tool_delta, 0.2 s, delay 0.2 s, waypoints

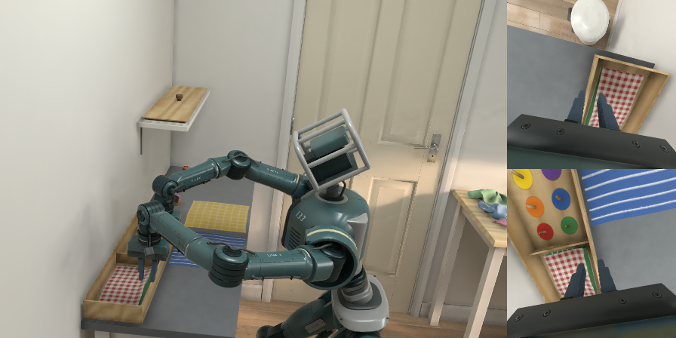R -231 858 1453, -4 100 0, 100 4 -5, 23. L -239 856 1261, -4 100 0, -100 -4 5, 23. Base. Camera 1752, 3 36 93, 100 -9 0

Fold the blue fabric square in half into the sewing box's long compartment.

R545547493503500500505 L455454494496500500504 B500500500
